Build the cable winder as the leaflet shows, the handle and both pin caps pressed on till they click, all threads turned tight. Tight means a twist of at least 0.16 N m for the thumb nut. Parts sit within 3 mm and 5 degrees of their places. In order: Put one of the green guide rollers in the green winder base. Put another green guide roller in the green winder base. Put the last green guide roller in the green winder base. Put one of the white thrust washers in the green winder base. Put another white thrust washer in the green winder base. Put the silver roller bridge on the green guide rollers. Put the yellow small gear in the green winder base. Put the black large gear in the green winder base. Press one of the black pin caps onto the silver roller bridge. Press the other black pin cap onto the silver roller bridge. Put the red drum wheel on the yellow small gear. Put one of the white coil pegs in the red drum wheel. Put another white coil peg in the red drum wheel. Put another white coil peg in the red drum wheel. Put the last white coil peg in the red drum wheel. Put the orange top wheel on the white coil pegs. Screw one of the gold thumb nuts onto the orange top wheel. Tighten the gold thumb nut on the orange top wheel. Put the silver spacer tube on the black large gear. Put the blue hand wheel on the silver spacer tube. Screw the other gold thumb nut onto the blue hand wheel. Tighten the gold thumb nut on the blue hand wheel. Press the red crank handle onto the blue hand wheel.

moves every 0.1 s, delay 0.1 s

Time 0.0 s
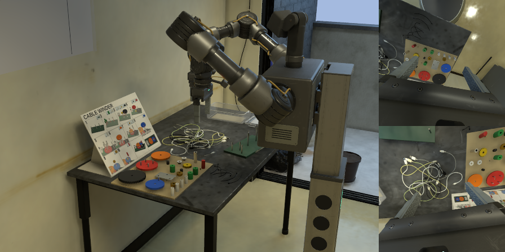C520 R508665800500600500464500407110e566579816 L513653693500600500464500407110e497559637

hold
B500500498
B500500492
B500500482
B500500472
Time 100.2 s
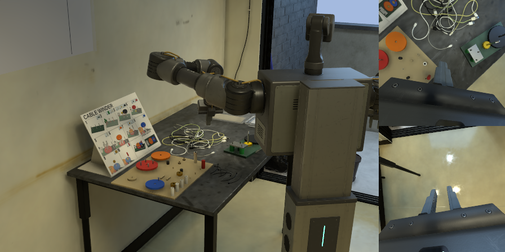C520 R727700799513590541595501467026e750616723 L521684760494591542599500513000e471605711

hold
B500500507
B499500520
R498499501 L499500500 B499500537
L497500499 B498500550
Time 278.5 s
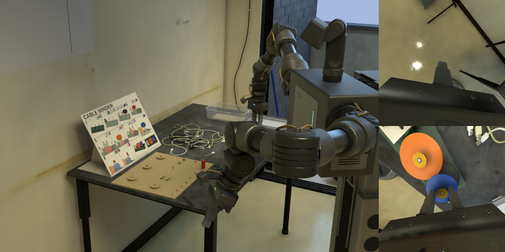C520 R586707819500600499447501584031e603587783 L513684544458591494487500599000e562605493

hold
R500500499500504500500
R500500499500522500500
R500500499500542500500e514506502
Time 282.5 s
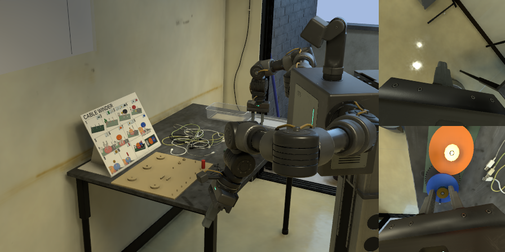C520 R586708819500600499402501521032e630614786 L513684544458591494487500599000e561605493

R499490500
R499488500500488500500
R500492500500467500500
R500497500500450500500
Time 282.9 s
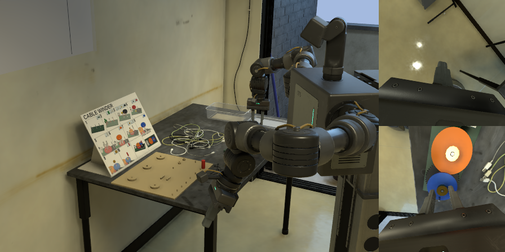C520 R586704819500600499400500504032e630611786 L513684544458591494487500599000e561605493

R500500500500442500500
R500500500500441500500
R500500500500441500500e496491500
R500500499500442501500
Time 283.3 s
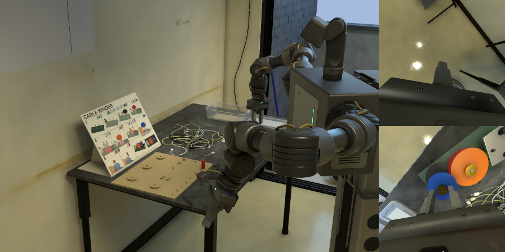C520 R586704819501600499420500440032e628607786 L513684544458591494487500599000e561605493

R500500500500442501500
R501500500500442500500
R500500500500442500500
R499500500500442500500
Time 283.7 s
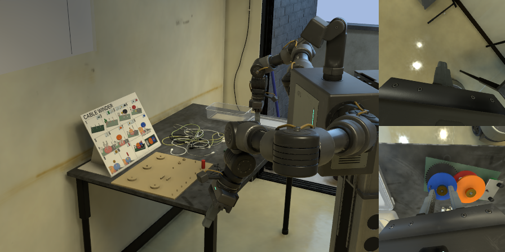C520 R586704819501600500486500401032e626603786 L513683544458591494487500599000e561605493

R500499500500441500500
R500499500500442500500e494489499
R500500500500441500500
R500500500500441501500
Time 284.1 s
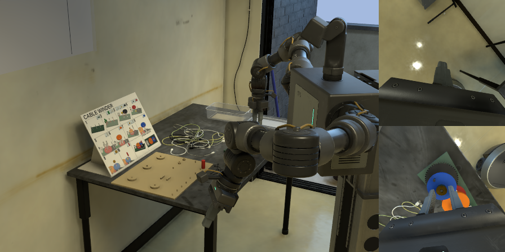C520 R586704819501600500568500426032e622597785 L513684544458591494487500599000e561605493

R500500500500442500500
R500499500500442500500
R500500499500441500500
R500500499500441501500e493492499
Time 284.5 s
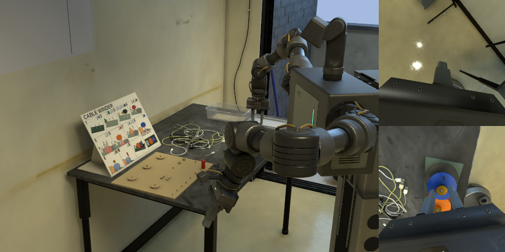C520 R585704819501600500599500485032e619594785 L513684544458591494487500599000e561605493

R500500500500441501500
R500500501500442500500
R500500500500442500500
R500500500500441500500
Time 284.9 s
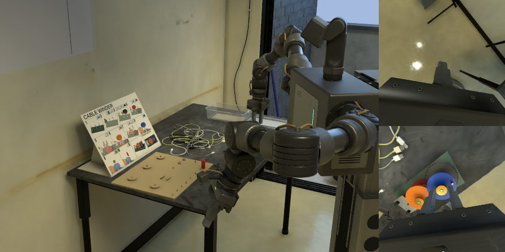C520 R586704819500600500580500560032e616590784 L513683544458591494487500599000e561605493

R500499500500442500500
R501499500500442500500
R500500499500442501500e490494499
R500500500499442501500
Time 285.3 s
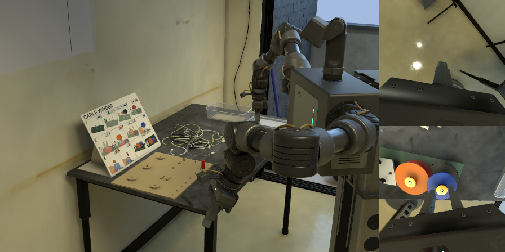C520 R586704819500600500505500600032e609586783 L513684544458591494487500599000e561605493

R500500500500441500500
R500502500500453500500
R500507499500474500500
R500510500
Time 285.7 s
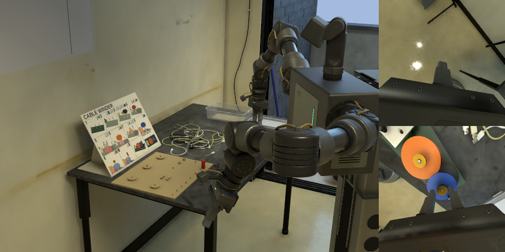C520 R585705819500600500448500585032e605584783 L513684544458591494487500599000e561605493

R501508500
R501504500
R500501500
hold
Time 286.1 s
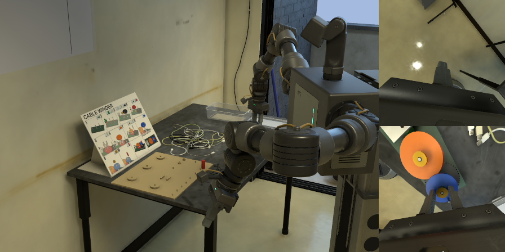C520 R586708819500600499446501584032e604587784 L513684544458591494487500599000e561605493

R500500500500500500468
hold
hold
hold
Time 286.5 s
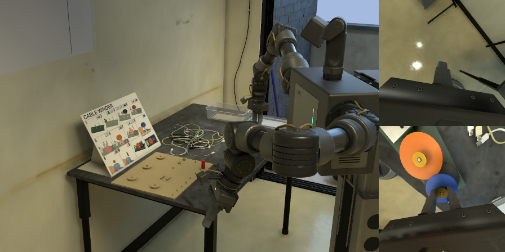C520 R585708819500600499446500584026e604587784 L513684544458591494487500599000e561605493

R500500499500504500500
R500500499500522500500
R500500499500542500500
R500500499500555500500e516508502
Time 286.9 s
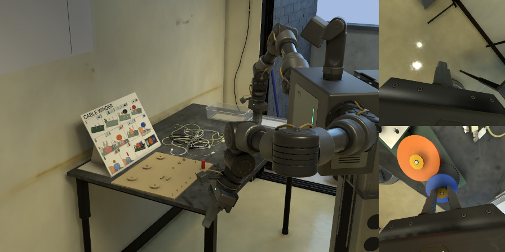C520 R585708819500600500461500592026e605587784 L513684544458591494487500599000e561605493

R501500499500558500500
R501500500500559500500
R501500500500559500500
R500500500500559500500
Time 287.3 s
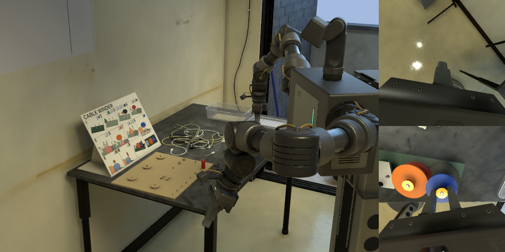C520 R585708819500600500545500589026e611590785 L513684544458591494487500599000e561605493

R500500500500559500500
R500500500500559500500
R501500500500558500500e514510501
R501500500500558500500
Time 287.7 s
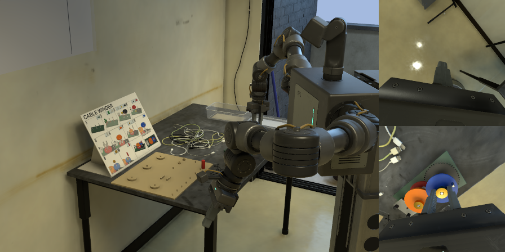C520 R585708819500600500592500540026e615592785 L513684544458591494487500599000e561605493

R501500500500558500500
R501500500500558500500
R501500500500558500500
R501500500500559500500
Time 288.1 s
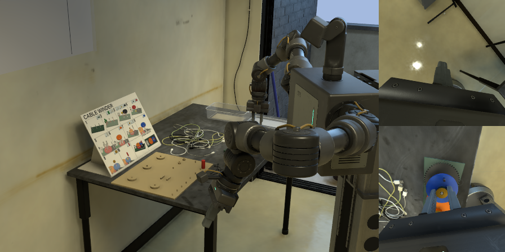C520 R585708819500600500593500463026e619596785 L513684544459591494487500599000e561605493

R501500500500558500500e509512501
R501500500500558500500
R501500500500558500500
R501501500500559500500
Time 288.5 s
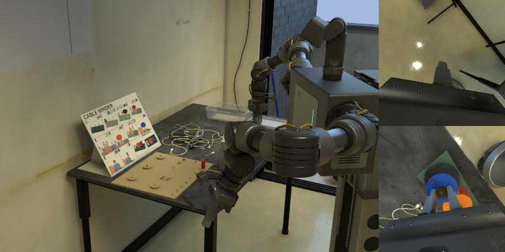C520 R585708819500600500540500409026e623600786 L513684544458591494487500599000e561605493

R501501499500559500500e507515501
R501501499500558500500
R501501499500558500500
R501501499499558500500
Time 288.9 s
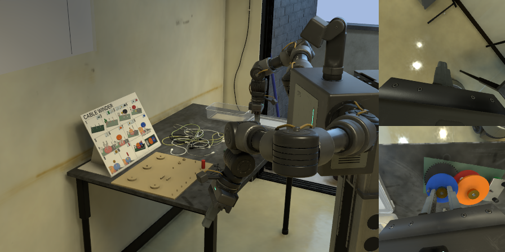C520 R585708819500600500464500407026e626605786 L513684544458591494487500599000e561605493

R501501499499559500500
R501501499500559500500e505515500
R501501499500558500500
R501501499500559500500
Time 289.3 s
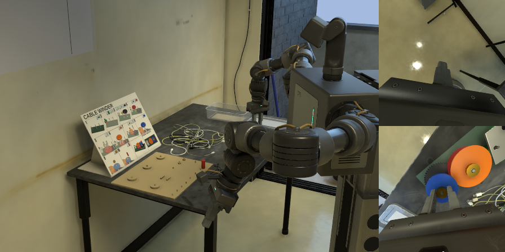C520 R585708819500600500405500469026e629611786 L513684544459591494487500599000e561605493

R501501499499555500500
R501501499499537500500
hold
R501501500500503500500
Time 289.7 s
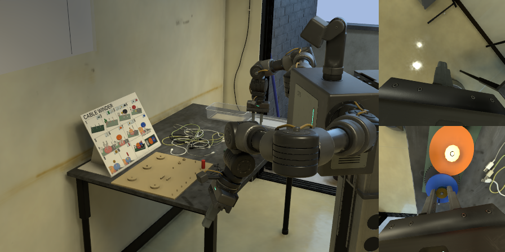C520 R585708819500600499402500520026e630614786 L513684544458591494487500599000e561605493

hold
hold
R501501500500499500510
R501501500500499500506
hold
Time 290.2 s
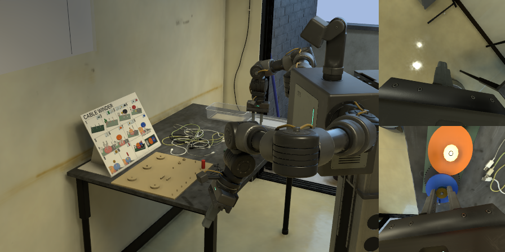C520 R585708819500600499402500521027e630614786 L513684544458591494487500599000e561605493

hold
R499496499
R499489499
R500487500500488500500
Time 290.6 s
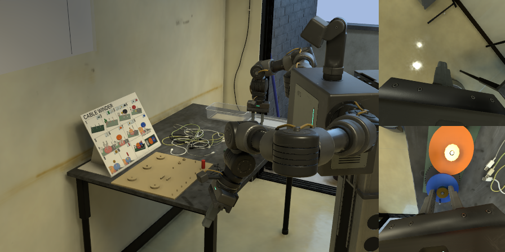C520 R586707819500600499402500521032e630614786 L513684544458591494487500599000e561605493

R499492500500467500500e498493500
R499498500500450500500e497492500
R500500500500443500500
R501500500500442500500
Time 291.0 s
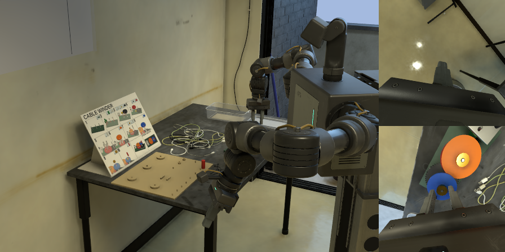C520 R586705819500600499406500466032e629610786 L513684544459591494487500599000e561605493

R500500500500442500500
R500500500500441500500
R500500500500442500500
R500500500500441500500e496490500
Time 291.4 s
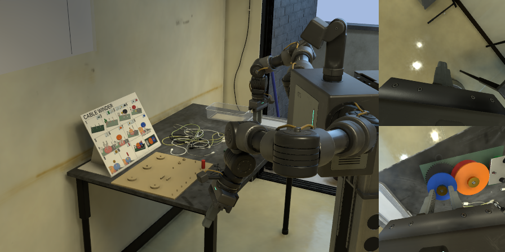C520 R586705819501600500449500414032e627606786 L513684544458591494487500599000e561605493

R500500500500441500500
R500500500500441500500
R500500500500442500500
R499499500500442501500
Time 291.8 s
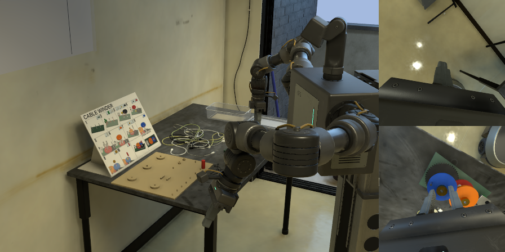C520 R586705819501600500525500403032e625601786 L513684544458591494487500599000e561605493

R500499500500441501500
R501500500500442500500
R501500500500441500500e492490499
R499500500500442500500
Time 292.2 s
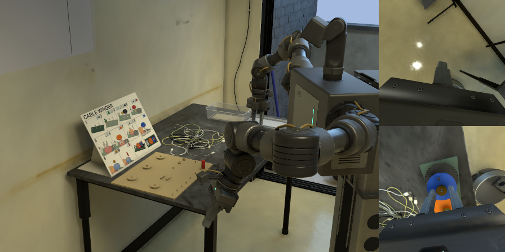C520 R586705819500600500591500458032e621595785 L513684544458591494487500599000e561605493

R499500500500442500500
R500500499500442500500
R501500499500442500500
R500499500500441501500e492492499
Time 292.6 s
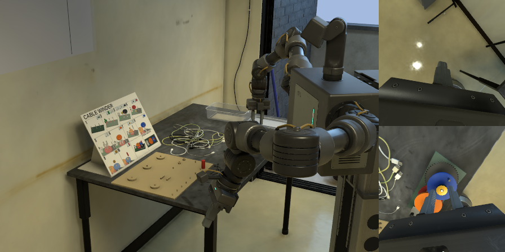C520 R585705819500600500597500525032e618592785 L513684544458591494487500599000e561605493

R500499500500442501500
R500500500500441500500
R500500500500442500500
R499500500500442500500
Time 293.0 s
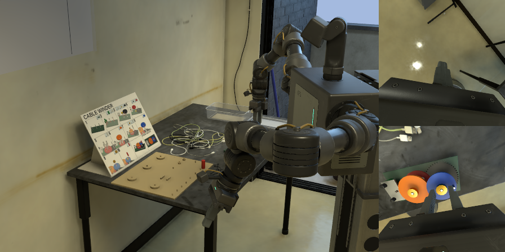C520 R586705819500600500542500591032e612588784 L513684544458591494487500599000e561605493

R500500500500442500500
R501500500500442500500e488493498
R500500500499442500500
R500502500499453501500
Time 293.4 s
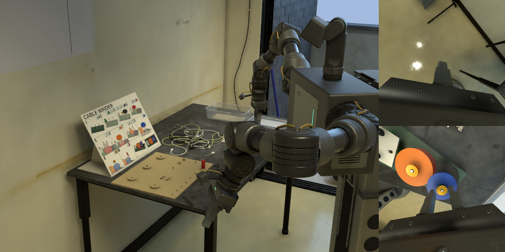C520 R586705819500600500467500594032e607585783 L513684544458591494487500599000e561605493

R500507500500473500500
R500510499
R500508500
R501504500
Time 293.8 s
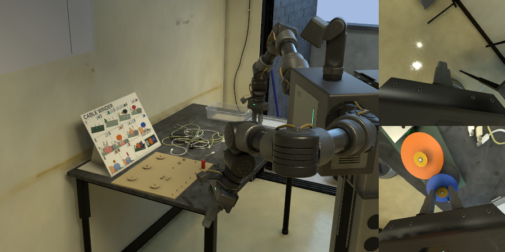C520 R585707819500600500445501584032e604586784 L513684544458591494487500599000e561605493

R500501500
hold
R500500500500500501468
hold
R500500500
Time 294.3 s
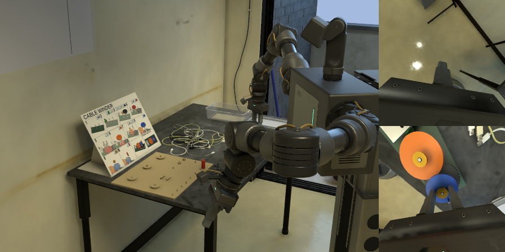C520 R586708819500600500445500584032e604587784 L513684544458591494487500599000e561605493

hold
R500500499500504499500
R500500499500522499500
R500500499500542500500
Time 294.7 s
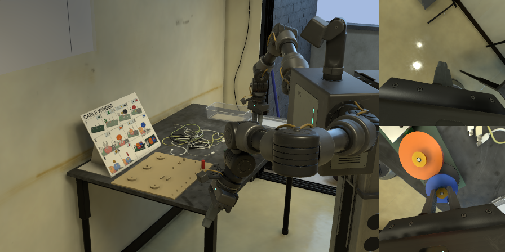C520 R585708819500600500448500586026e605587784 L513684544458591494487500599000e561605493

R500500499500555501500e516507502
R500500499500558500500
R500500500500558500500
R500500500500558500500
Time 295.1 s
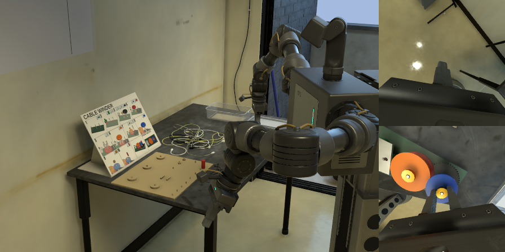C520 R585708819500600500517500599026e610590785 L513683544458591494487500599000e561605493

R500500500500558500500
R500500500500558500500e515509501
R500500500500558500500
R500500500500558500500
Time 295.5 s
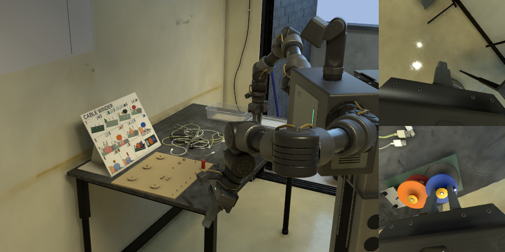C520 R585708819500600500575500566026e614592785 L513684544458591494487500599000e561605493

R500500500500558500500
R501500500500558500500
R501500500500558500500
R501500500500558500500e511512501
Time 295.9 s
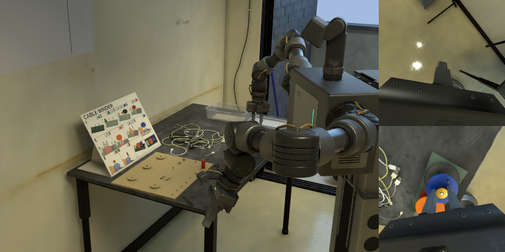C520 R585708819500600500600500494026e618596786 L513684544458591494487500599000e561605493

R501500500500558499500
R501500500500558499500
R501500500500558500500
R500500499500557500500
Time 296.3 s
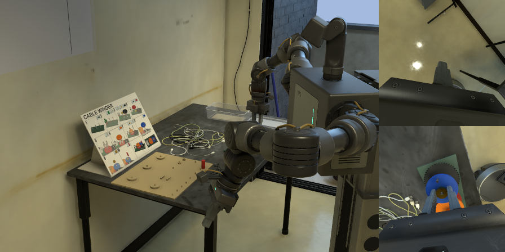C520 R585708819501600500567500426026e622600786 L513684544458591494487500599000e561605493

R500500499500558500500e510513500
R500500499500555500500
R501500500500538500500
hold
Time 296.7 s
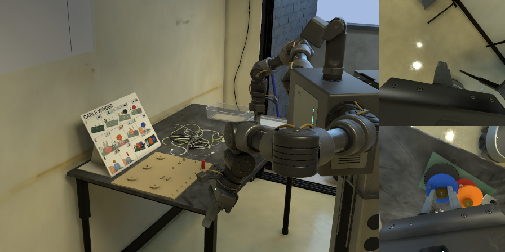C520 R586708819500600500491500400028e626605786 L513684544458591494487500599000e561605493

R500500500500504500500
hold
hold
R500500500500521500500
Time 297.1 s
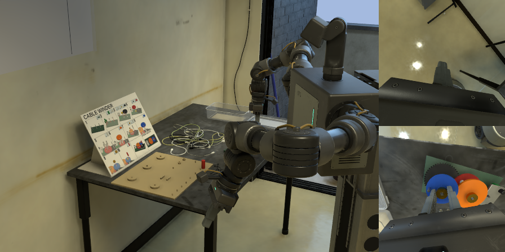C520 R586708819500600500484500401026e626605786 L513684544458591494487500599000e561605493

R500500500500539500500
R500500500500535500500
hold
R500500500500505500500
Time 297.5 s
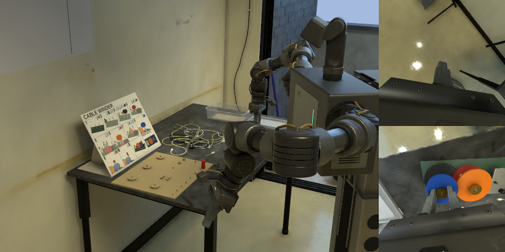C520 R586708819500600500452500412027e627607786 L513684544458591494487500599000e561605493

hold
hold
R500500500500501500510
R500500500500501500506
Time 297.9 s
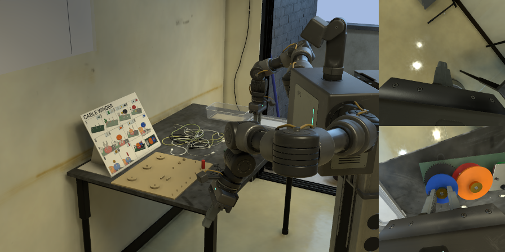C520 R586708819500600500449500414026e627607786 L513684544458591494487500599000e561605493

hold
hold
hold
hold
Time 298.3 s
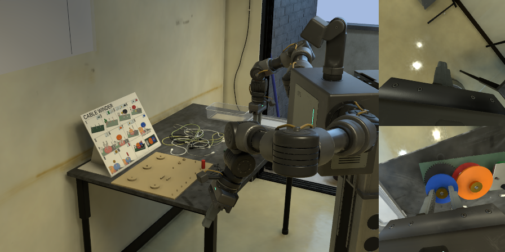C520 R586708819500600500448500415032e627607786 L513684544458591494487500599000e561605493

R500495500
R500488500
R501486500500488500500
R500491499500467500500
R500497500500450500500e495492500
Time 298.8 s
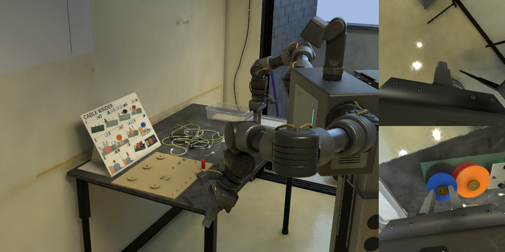C520 R586705819500600500452500412032e627605786 L513684544458591494487500599000e561605493

R499500500500443500500
R499500500500441500500
R500500500500441500500
R500500500500441500500
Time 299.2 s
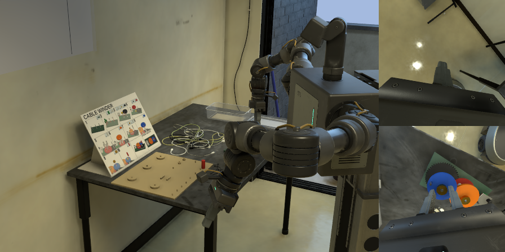C520 R586704819501600500521500402032e625601785 L513684544458591494487500599000e561605493

R500500500500440500500
R500500500500441500500e493490499
R500500500500441500500
R500496499500453501500
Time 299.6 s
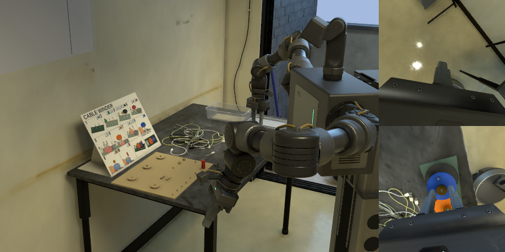C520 R586704819501600500589499455032e621596785 L513684544458591494487500599000e561605493

R500491499500473501500
R495489495501487501497
R488491489503489501500
R477496479504486502500
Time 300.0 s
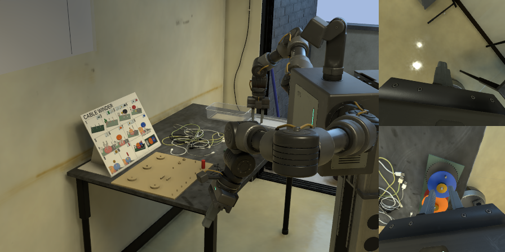C520 R584701818499600501600501491032e621592784 L513684544458591494487500599000e561605493

R466501470505484502500
R460504464505482503500
R459505463506481503500
R462505465506481503500e489510505
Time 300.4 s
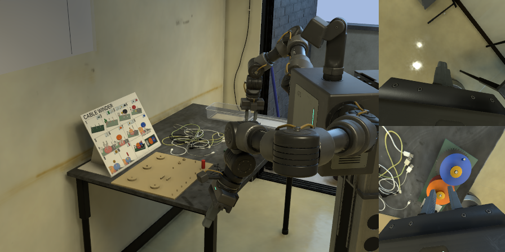C520 R573702808496600506599503510029e619591784 L513684544458591494487500599000e561605493

R463505465506480503500
R462505466506480503500
R462505466506480503500
R460505464505481503500
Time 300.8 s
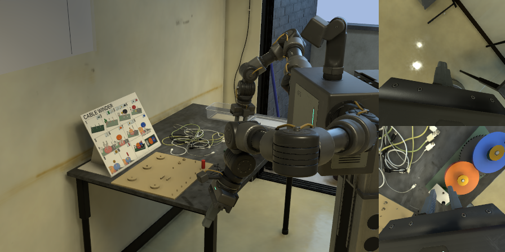C520 R559703794490599513593505536029e614595786 L513683544458591494487500599000e561605493

R459506462505482503500
R457506459505482503500
R457506458506481503500
R458506457506481503500
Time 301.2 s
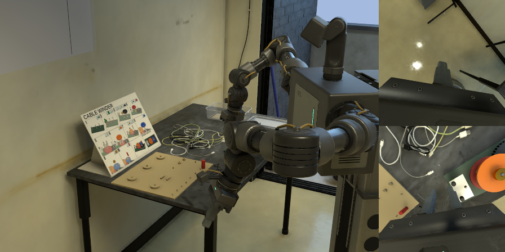C520 R541706778481597517579505561029e599607788 L513684544458591494487500599000e561605493

R460506458506480503500
R464506460506480503500
R469505464506480503500
R475505466505481503500
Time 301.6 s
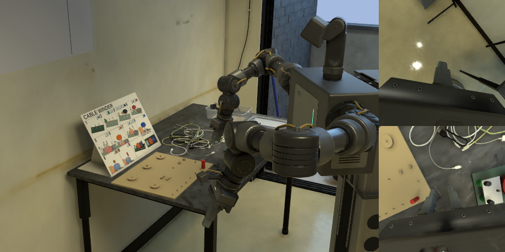C520 R527708761473594518559502580029e585621787 L513684544458591494487500599000e561605493

R479504469503480504500
R482505466502480504500
R483507461502481504500
R485509461502483504500
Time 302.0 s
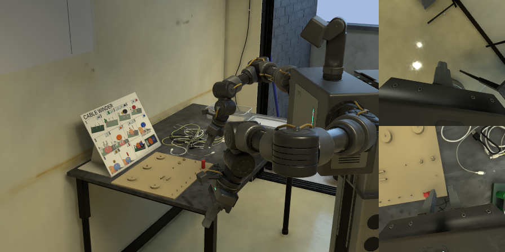C520 R519710750465592515539500592029e580626786 L513684544458591494487500599000e561605493

R489510471501487503500
R495511484500492502500
R499510494
R500507499500499501500
